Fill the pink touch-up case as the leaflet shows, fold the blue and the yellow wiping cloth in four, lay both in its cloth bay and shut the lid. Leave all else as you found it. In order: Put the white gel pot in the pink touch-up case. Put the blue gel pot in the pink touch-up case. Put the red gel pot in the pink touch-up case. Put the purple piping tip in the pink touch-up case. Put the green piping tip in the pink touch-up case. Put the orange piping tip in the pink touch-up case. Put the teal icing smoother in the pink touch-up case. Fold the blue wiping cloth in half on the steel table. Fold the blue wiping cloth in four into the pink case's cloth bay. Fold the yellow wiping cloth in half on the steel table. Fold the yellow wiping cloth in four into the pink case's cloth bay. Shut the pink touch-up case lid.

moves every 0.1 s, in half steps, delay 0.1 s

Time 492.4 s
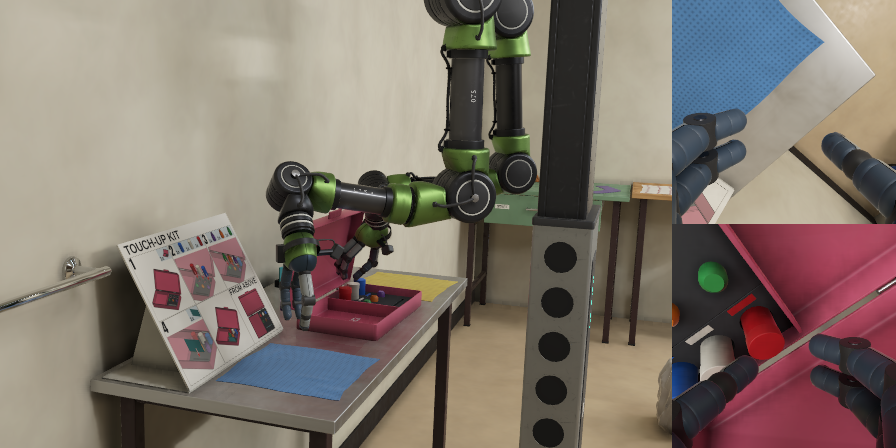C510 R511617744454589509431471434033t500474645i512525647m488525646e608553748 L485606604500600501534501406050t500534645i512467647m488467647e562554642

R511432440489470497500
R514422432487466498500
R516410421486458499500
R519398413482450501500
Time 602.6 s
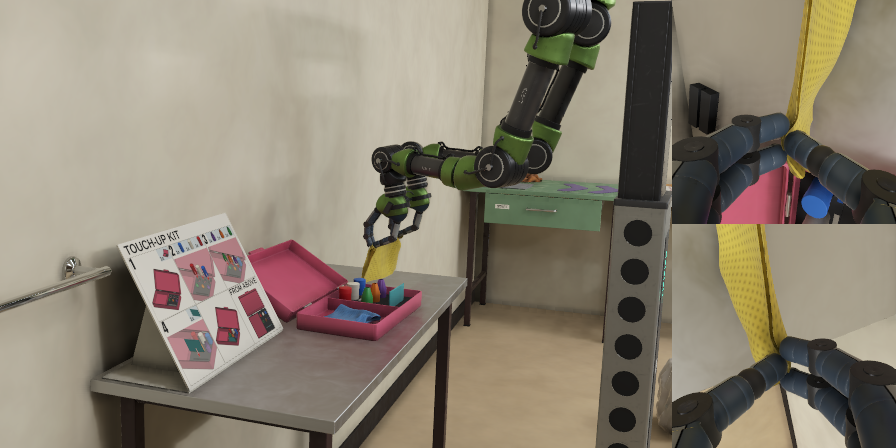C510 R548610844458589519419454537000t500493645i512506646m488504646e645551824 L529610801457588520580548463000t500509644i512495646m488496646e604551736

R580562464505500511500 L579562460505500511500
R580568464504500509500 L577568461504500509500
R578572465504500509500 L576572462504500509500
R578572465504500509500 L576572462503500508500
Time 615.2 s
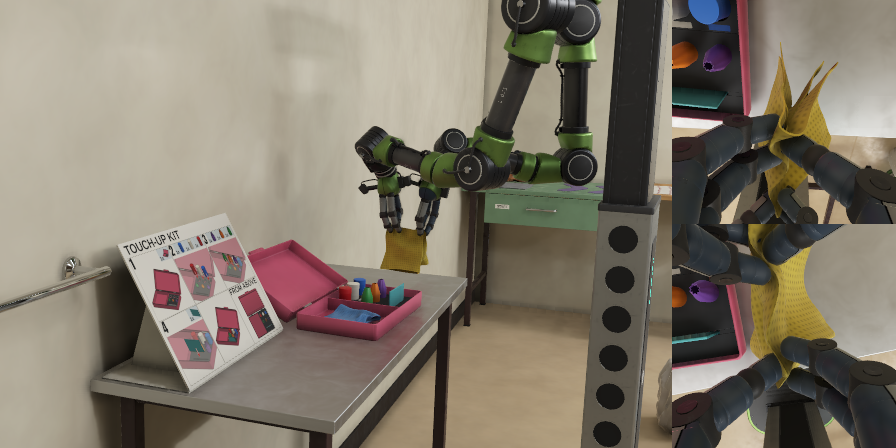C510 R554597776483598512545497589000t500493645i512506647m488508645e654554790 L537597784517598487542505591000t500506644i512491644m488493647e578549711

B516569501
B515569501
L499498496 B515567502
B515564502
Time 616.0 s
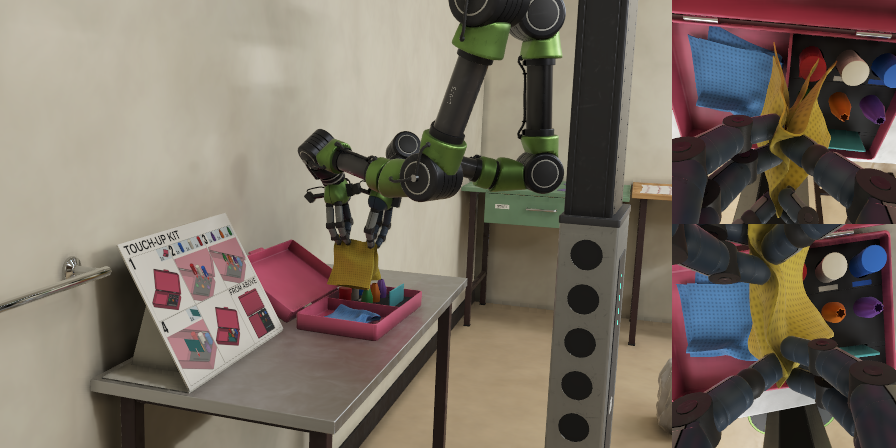C510 R520597732483598513544496590000t500493645i512506647m488508645e622554748 L503597739517598488541504591000t500506644i512491644m488493647e546549668

B507532501
B505522501
B503512500
hold
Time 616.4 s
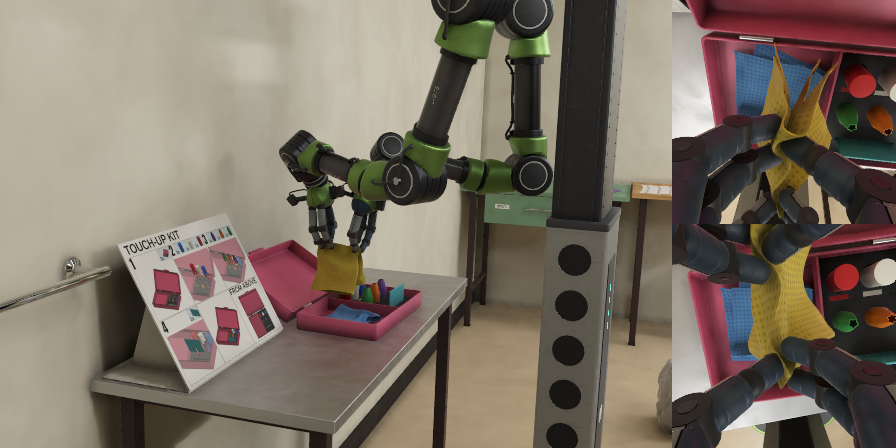C510 R512597721483598513544496590000t500493645i512506647m488508645e615554740 L495597729517598488541504591000t500506644i512491644m488493647e540549660

hold
hold
hold
hold
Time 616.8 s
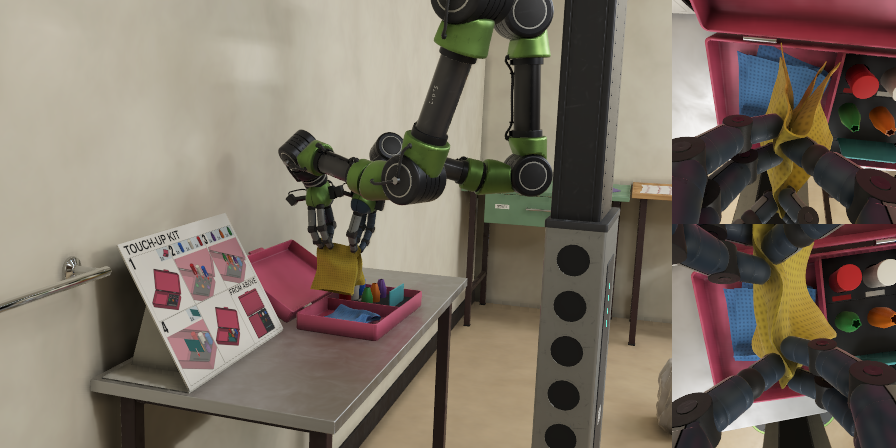C510 R513597722483598512544497590000t500493645i512506647m488508645e615554740 L496597730517598487541505591000t500506644i512491644m488493647e540549660

hold
hold
R495502460497500502500 L495502460503500498500
R487506424492500503500 L486506422508500497500
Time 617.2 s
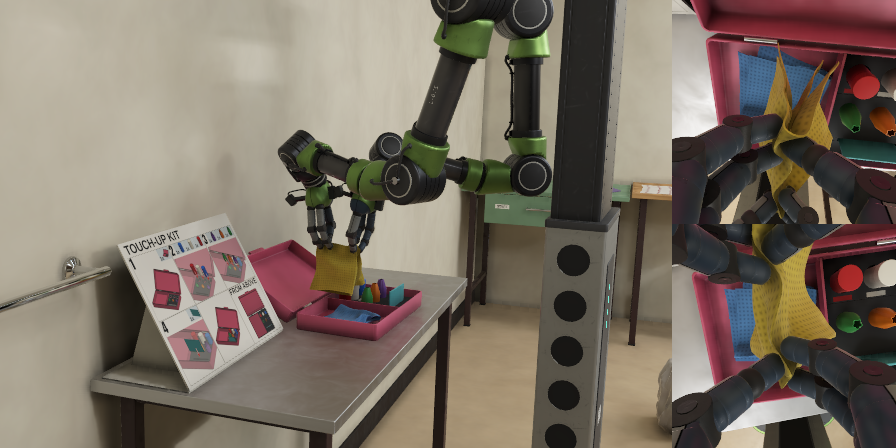C510 R512597722483598512544496590000t500493645i512506647m488508645e615554740 L495597729517598488541504591000t500506644i512491644m488493647e540549659

R481510390489498505500 L480510388511498495500
R478512375489498505500 L476510371513498494500
R477512369487498506500 L476512367513498494500
R478518370487498506500 L474518368513500494500
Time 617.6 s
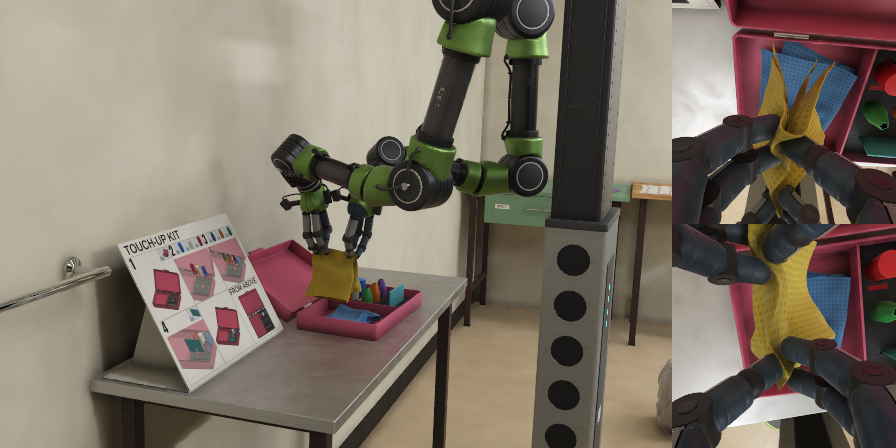C510 R510598706481598508543502590000t500493645i512506647m488508645e610554740 L492598714520598493540498592000t500506644i512491644m488493647e545552650

R479536379489500505500 L478536378509500496500
R486554396491500504500 L483552396
R501562444494500502500 L499560445502500499500
R519558499 L517558500
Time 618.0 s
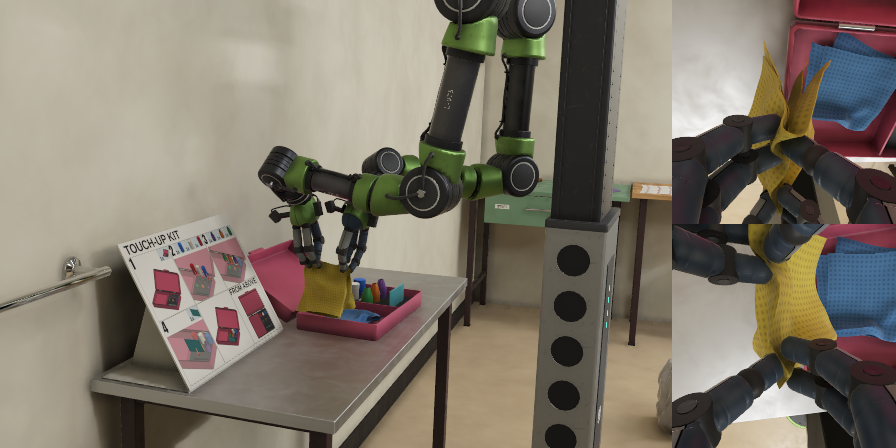C510 R506604688478598503543507590000t500493645i512506647m488508645e604554738 L489604695522598499540492591000t500506644i512491644m488493647e549553644

R535544551 L533544553
R545530585500500500500 L544530586498500501500
R551522601503500498500 L548522600495500503500
R550522603509500496500 L549522602492500506500
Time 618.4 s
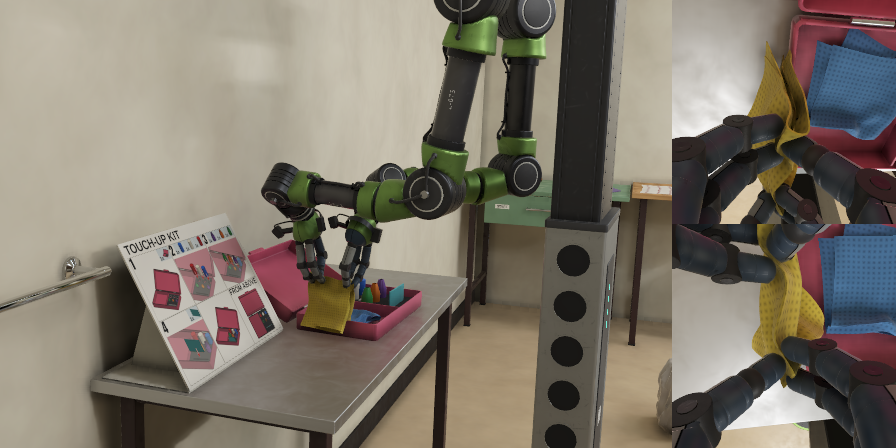C510 R510611694478598502543508590000t500493645i512506647m488508645e612554741 L493611702522597498540493591000t500506644i512491644m488493647e549553646

R547530599513500494500 L547528599490500507500
R544538591516500494500 L544536594487500506500
R540548584513500494500 L540546584489500505500
R536556575511500495500 L533554574492500506500
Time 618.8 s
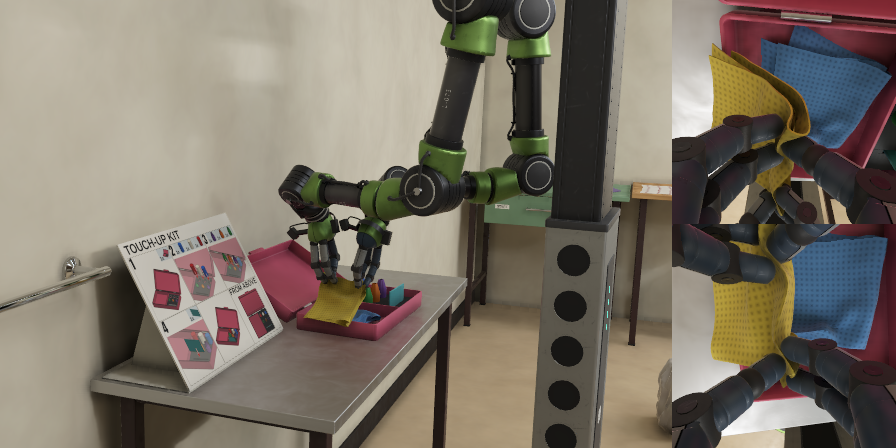C510 R517616709481598508543501590000t500493645i512506647m488508645e619553742 L500615717519598491540500591000t500506644i512491644m488493647e547552651

R532562565 L530560562495498503500
R530566555506500498500 L526564553
R526566545 L522564543
R520562537 L519560535501500502500
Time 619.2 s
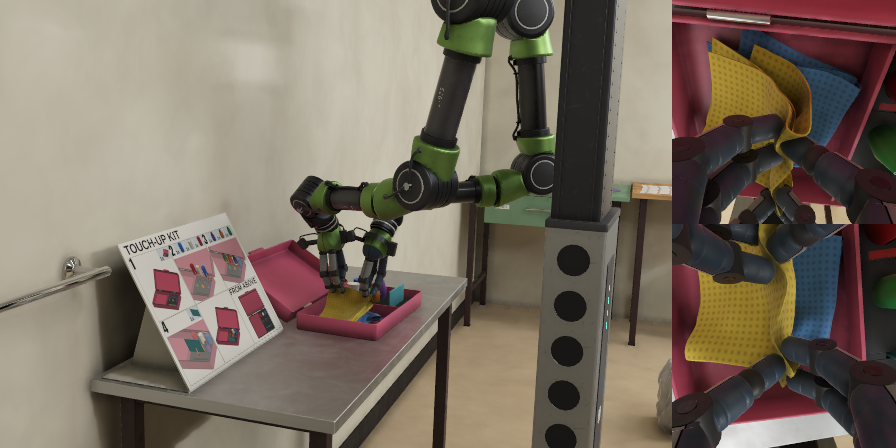C510 R521625719483598511543497590000t500493645i512506647m488508645e622553741 L504625727518598488540504592000t500506644i512491644m488493647e544551657

R515544526 L513542523
R510526515 L506524513
hold
hold
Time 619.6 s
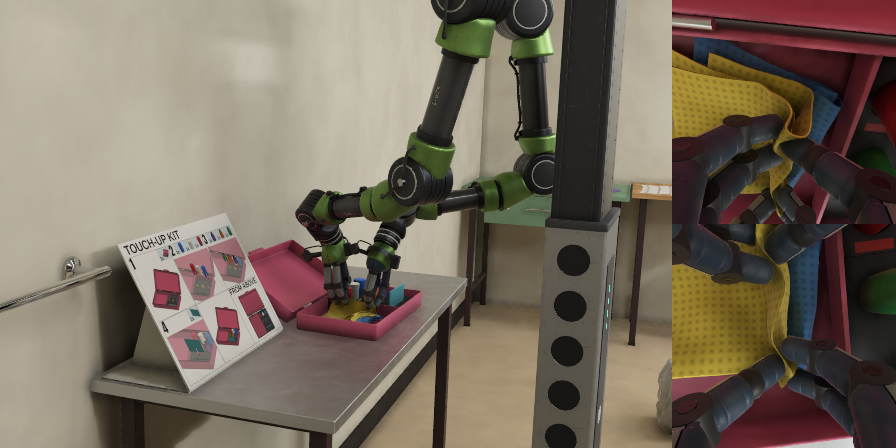C510 R523632723483598512543497590000t500493645i512506647m488508645e623553741 L506632731518598488540504592000t500506644i512491644m488493647e543550660

hold
L502498499
Rt500525485
Rt500514492i500489494m500493496 Lt500487492i500505498m500513493
R502498499t500491499i500510499m500511500 Lt500505499i500493501m500495498
Rt500476500i500523499m500523501 Lt500518501i500485502m500483499
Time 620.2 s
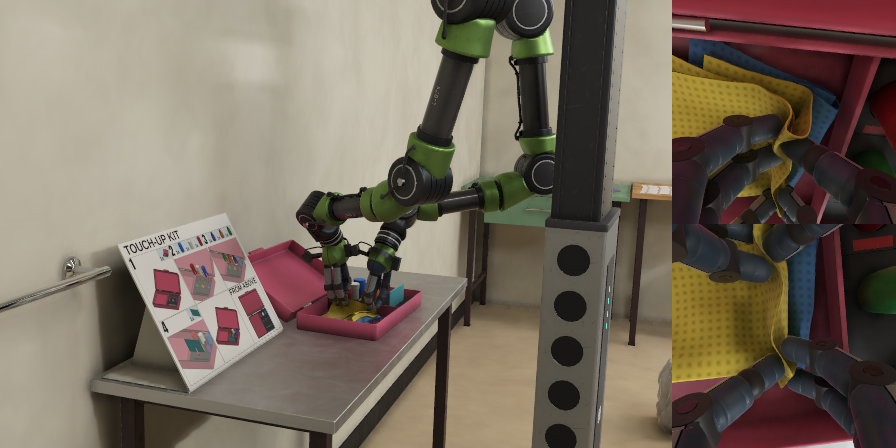C510 R523632723483598512543497590000t500492645i512507647m488509645e623553740 L506632731517598488540504592000t500506644i512491644m488493647e543550659

Rt500472501i500527500m500525501 Lt500521502i500484503m500481500
Rt500480501m500517501 L502498499
Rt500492500i500509500m500507500 Lt500507501i500495501m500493501
Lt500501500i500499500m500498500
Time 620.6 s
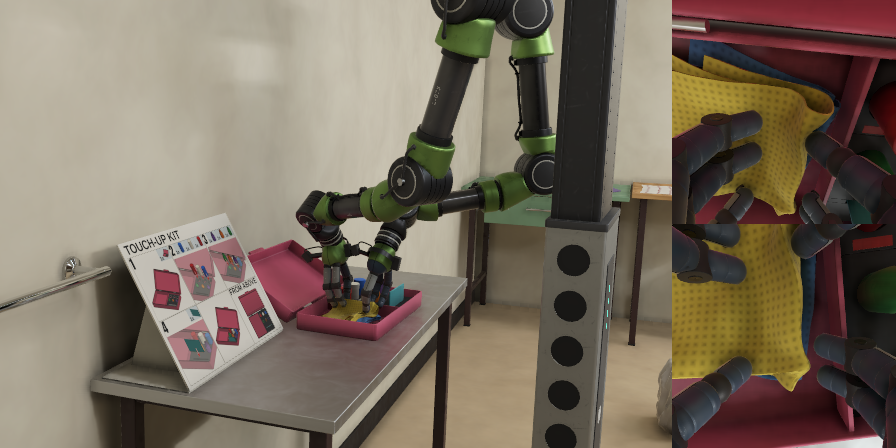C510 R523632723483598512543496590048t500466645i512532647m488532646e623553741 L506632731517598488540504592034t500526645i512475647m488475646e543550659

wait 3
R502498499 L502498499
hold
R502496499 L502496499
R503494498 L499492498
R514474495 L488474501
R527452494501500497500 L475450505498502501500
